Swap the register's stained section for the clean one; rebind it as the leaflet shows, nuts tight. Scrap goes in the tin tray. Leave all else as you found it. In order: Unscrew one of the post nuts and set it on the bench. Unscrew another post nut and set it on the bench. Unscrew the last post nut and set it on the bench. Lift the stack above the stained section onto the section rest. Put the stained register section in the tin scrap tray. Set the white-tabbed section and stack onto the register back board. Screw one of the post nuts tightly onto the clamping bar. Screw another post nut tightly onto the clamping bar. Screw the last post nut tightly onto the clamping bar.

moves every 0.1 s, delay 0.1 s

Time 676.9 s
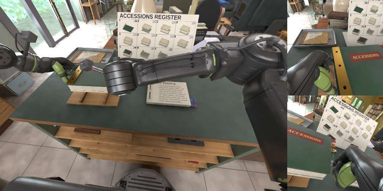C549 R484580335485596523532483593000t521544580i515559627m506544575r490540566l480534561e562533305 L428579347559581497510489401056t491498621i510397624m506456571r490460563l479461557e365550259 E507549

R523496497501498502500 L549497497501502497500
R522496497e525498494 L548497496
R521495497 L548496496
R522495497 L548496496
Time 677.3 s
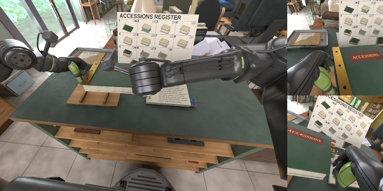C549 R498581335485596523533483593000t521544580i515559627m506544575r490540566l480534561e575533302 L442579348559581497509489401056t491498621i510397624m506456571r490460563l479461557e368552268 E507549

R522496497501497502500 L548496496501502496500
R522496497 L547496496e512501528
R521496497501497502500 L547496495e516501530
R521496497501497502500 L547495495e517503531
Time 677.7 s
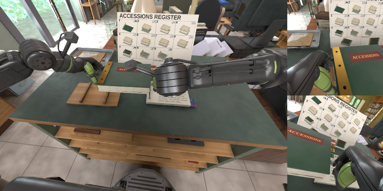C549 R512581334486596523533483593000t521544580i515559627m506544575r490540566l480534561e589534296 L456579348559580496508489401056t491498621i510397624m506456571r490460563l479461557e372552278 E507549

R522496498 L547496496501502497500
R522496498501497502500 L547496495
R522495498 L547495495
R522496498 L547495495
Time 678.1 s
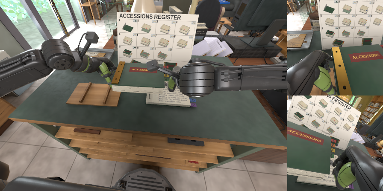C549 R526581334486596523534483592000t521544580i515559627m506544575r490540566l480534561e602537287 L470579348559580496507489401056t491498621i510397624m506456571r490460563l479461557e379554290 E507549

R522496498502497502500 L547495495502502496500
R522496498 L547495495
R521496498501497501500 L546496495
R520497498 L546495495e532500528
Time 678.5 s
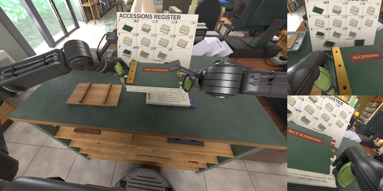C549 R540581334486596524535482592000t521544580i515559627m506544575r490540566l480534561e613539276 L485580348560580496507490401056t491498621i510397624m506456571r490460563l479461557e388555300 E507549

R517497498 L542495495501502497500e529499524
R514496498 L539495495e528500521
R511496498502497502500 L536496494
R507496499 L532494494
